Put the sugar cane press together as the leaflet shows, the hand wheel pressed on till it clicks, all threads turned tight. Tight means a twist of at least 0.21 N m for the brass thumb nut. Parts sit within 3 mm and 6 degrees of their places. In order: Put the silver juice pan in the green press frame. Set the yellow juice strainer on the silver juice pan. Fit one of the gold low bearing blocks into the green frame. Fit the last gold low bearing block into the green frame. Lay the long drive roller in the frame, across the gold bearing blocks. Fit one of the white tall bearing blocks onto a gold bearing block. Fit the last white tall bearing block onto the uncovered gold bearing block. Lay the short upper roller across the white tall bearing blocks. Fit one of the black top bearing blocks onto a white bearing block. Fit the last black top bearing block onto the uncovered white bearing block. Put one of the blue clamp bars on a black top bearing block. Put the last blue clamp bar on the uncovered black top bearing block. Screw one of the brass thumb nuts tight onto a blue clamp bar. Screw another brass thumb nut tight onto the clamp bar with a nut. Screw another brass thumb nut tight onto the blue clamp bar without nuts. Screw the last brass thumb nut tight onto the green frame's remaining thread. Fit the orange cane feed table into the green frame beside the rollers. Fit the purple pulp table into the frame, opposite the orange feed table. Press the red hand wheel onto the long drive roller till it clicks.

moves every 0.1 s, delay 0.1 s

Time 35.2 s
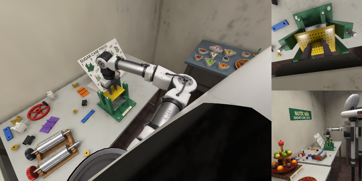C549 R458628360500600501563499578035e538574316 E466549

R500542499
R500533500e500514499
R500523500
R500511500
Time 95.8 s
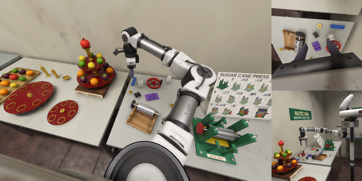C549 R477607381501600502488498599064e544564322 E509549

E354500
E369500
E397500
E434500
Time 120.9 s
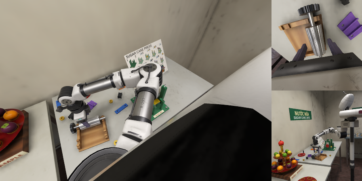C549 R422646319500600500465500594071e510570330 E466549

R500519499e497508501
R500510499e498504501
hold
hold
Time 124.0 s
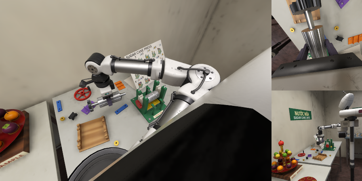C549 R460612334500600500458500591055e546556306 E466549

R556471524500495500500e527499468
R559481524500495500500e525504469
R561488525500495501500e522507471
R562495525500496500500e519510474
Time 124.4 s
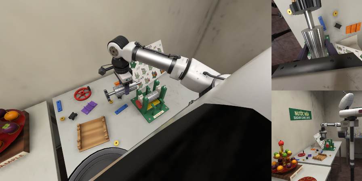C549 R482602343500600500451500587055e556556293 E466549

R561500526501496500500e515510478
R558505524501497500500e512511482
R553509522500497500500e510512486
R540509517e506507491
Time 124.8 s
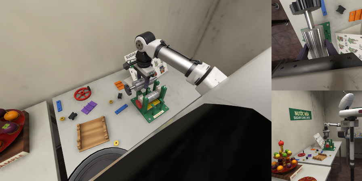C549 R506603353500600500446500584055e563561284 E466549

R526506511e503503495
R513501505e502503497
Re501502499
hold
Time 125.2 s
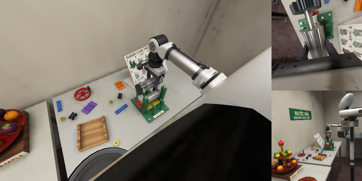C549 R519607358500600500445500583055e565564281 E466549

R499496500
hold
hold
hold
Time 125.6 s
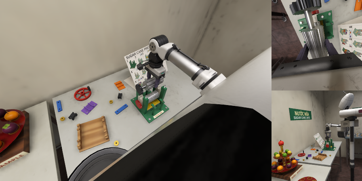C549 R519607358500600500445500584055e565564282 E466549

hold
hold
R500495499
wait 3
R500509499501500500500e502504497
R500523499502500500500e504512495
R500535499e505518494
R499537500e503518497
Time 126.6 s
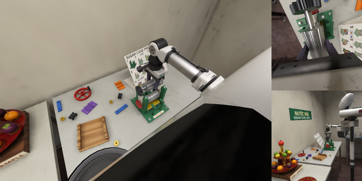C549 R519612358501600502445499584055e565567281 E466549

R499530499e501517500
R500518499e501510499
R500505499e500503500
Re500500500
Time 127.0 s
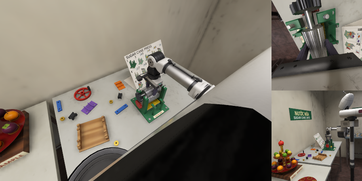C549 R519626358500600502445499584055e566574280 E466549

hold
R500495500
hold
hold
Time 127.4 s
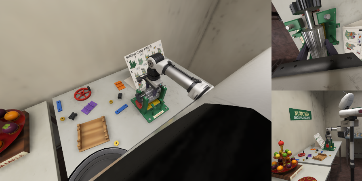C549 R519627358500600502445499584055e566574280 E466549

hold
R501498500
R501501500
R501503500
R500502499e501499498
R500500499e500499500
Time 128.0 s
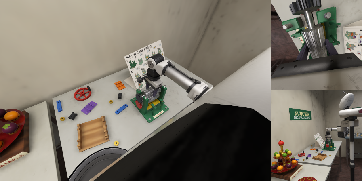C549 R519628359500600502445499584055e566575280 E466549

Re500499500
hold
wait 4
R500501500500499500510
R500501500500499500509
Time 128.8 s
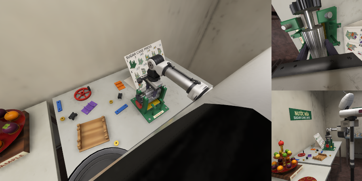C549 R519629359500600502445499584055e566575280 E466549

hold
R500501500500500500500
hold
hold
hold
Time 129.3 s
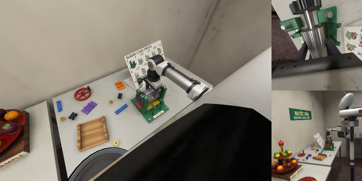C549 R519629359500600502445498583064e566575280 E466549

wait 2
R500488500
R500475500e499485501
R499457500e499476500
R495448501501498500479e496473504
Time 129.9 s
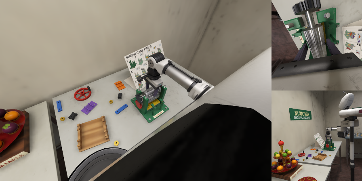C549 R519624359500600502445498583064e566573280 E466549

R477454506504492500500e492478512
R457469511506485499500e486484523
R443484514509477497500e482491530
R439494515511472495500e481493530
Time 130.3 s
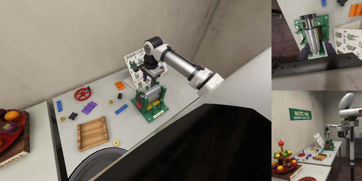C549 R510607361500600507436495577043e563564285 E466549

R442508515512470494500
R446521514511471494500
R453536512510475494500
R460546510508480494500e483516523
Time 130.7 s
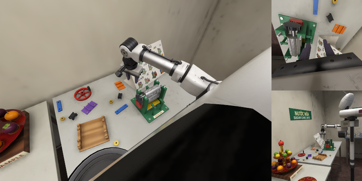C549 R487609367503597523411492545043e555564298 E466549

R466552508507484495500e483518521
R468553508506487495500
R470551507505489496500
R473547506504491497500
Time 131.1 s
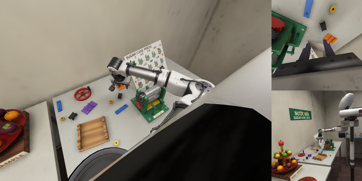C549 R472629371504594533402497521043e548571307 E466549

R481536504502494498500
R488524502502497499500
R494511501
hold
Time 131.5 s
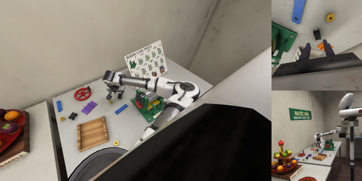C549 R463644373504593537401500512043e542579313 E466549

R500500500500500500500
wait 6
R500500501
hold
hold
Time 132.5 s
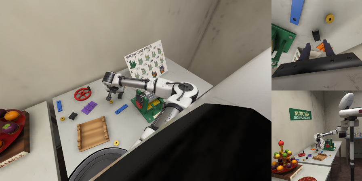C549 R463645373504593538401500511043e542580313 E466549

hold
R500510502
R499520503499500500500
R499526503
R500524502e496510502
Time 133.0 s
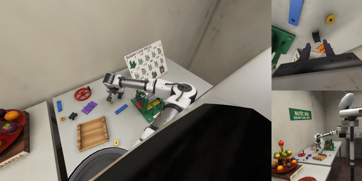C549 R462649374504593537401500511043e541582314 E466549

R500521500e496507502
R500515500e498505501
R500508500500499500500e499504500
hold
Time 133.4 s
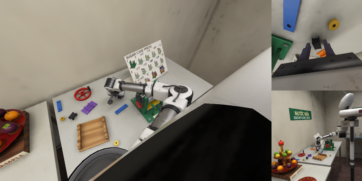C549 R462658374504593537401500511043e540585314 E466549

hold
R500500500
R500500500500500500460
R500500500500500500460
R500500500500500500460
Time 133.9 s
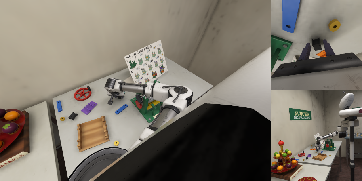C549 R462658375504593537401500511043e540586314 E466549

hold
R500500500500500500467
hold
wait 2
R502488500500501500500
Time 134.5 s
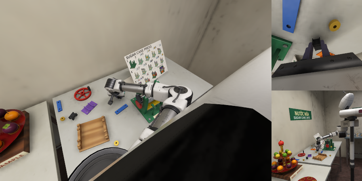C549 R462658375504593537401500511026e540586314 E466549

R506473501500504500500
R519457502500512500500
R532449501500522500500
R542446501500532499500
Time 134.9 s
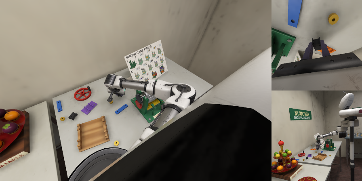C549 R466649375506593537402500518026e542581313 E466549

R546447501500539499500e507470493
R548449501500546499500
R549451500500552499500e500471497
R549455499500556499500e497454495
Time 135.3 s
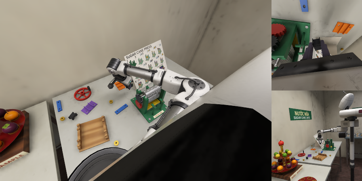C549 R484627375524593529423500564026e546570309 E466549

R548458498501557499500e494448494
R548462497501558499500e495461494
R547469497500558499500e494469494
R548478497500558499500e496478495
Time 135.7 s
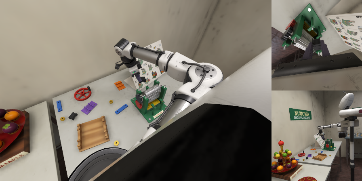C549 R503610374537593503492499600026e545553307 E466549

R548486498500556499500e500491496
R547497498500549499500e505504497
R543504499500541499500e507509497
R533507500500528499500e506508497
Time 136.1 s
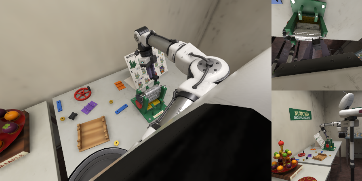C549 R522604373528593476564500577026e544548305 E466549

R522506500500516500500
R511504500500507500500
hold
R500500500500500499500
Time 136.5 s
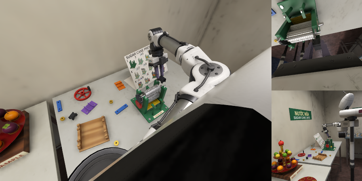C549 R533606372520593469584500555026e546551304 E466549

hold
hold
hold
hold
R501510501502500501500
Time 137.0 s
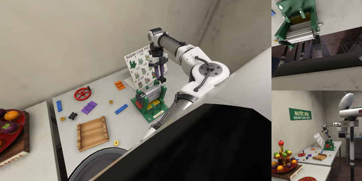C549 R533606372521593469584500555026e546551304 E466549

R501519502503500501500
R501521501
R500516501
R500514500
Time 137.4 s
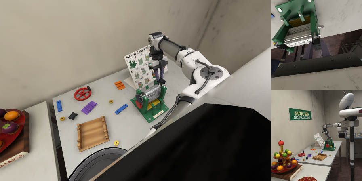C549 R533612373520594471584499555026e548554304 E466549

R500514500e501504500
R500514500
R500512501
R500508501
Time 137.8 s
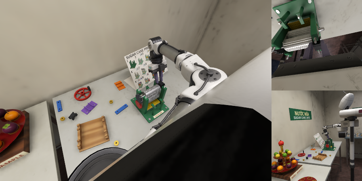C549 R533618373520594471584499555026e548557304 E466549

hold
R500501500
hold
R500500500
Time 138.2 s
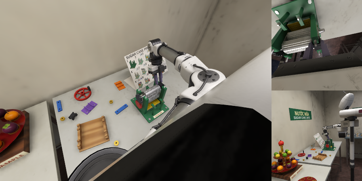C549 R533620373520594471584499555026e548558304 E466549

hold
hold
R500500500
R500501500500499500510
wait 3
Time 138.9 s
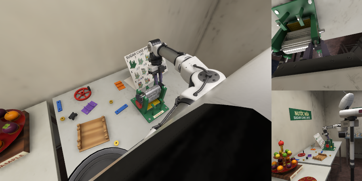C549 R533620373520594471583499556026e549558304 E466549

hold
hold
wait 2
R500487500
R497474500500501500507
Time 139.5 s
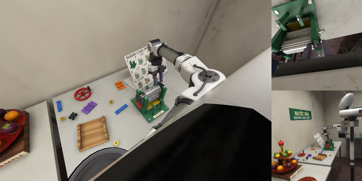C549 R533620373520594471583499556036e549558304 E466549

R481466496501503500500e494480500
R461469491501505500500e492480501
R444480487501507500500e490486505
R436493485501509501500e489495509
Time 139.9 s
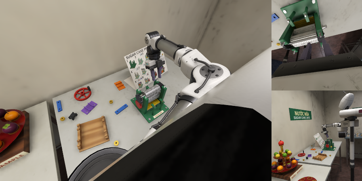C549 R525609371519594471585498552043e547551304 E466549

R433502485501511501500e487499512
R433506485501512501500e484501515
R433510485500513501500e482504517
R434515484500514501500e481506518
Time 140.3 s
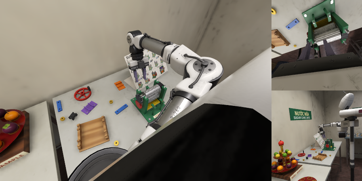C549 R499608366514594471592498540043e541550308 E466549

R434519485501514501500e480508518
R435522485501514501500e478510519
R436523485500515501500e475512520
R437523485500515501500e474511519
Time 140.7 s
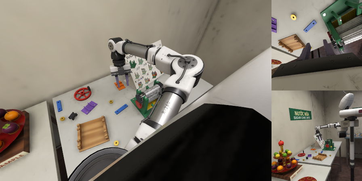C549 R472615360508595469598499521043e533553316 E466549

R436524485500515501500e471512519
R436523486500515501500e468513519
R436523486499515500500e466515518
R437524485499514500500e463514517
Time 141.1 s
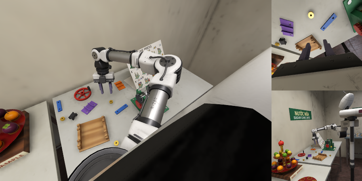C549 R446624354500595468600500500043e521558324 E466549

R437524485499513501500e459514516
R437524485499512501500e457515514
R437523486499512501500e455516512
R437523486499511500500e454516509
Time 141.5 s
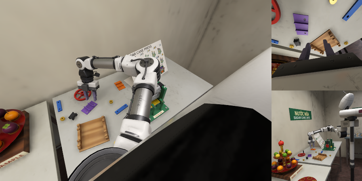C549 R419634348494594466598500481043e504563331 E466549

R439523486499510500500e454516506
R443521487499508501500e454517504
R457517490500505501500e466513501
R471511494500503501500e475509500
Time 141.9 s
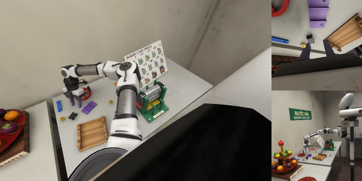C549 R395643342489593465595499468043e485571334 E466549

R487506497
R495501500
hold
hold
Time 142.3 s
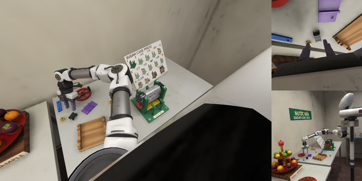C549 R387646341487593465594500465043e479573334 E466549

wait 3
R501509498
R502518495
R503523495
R502522497
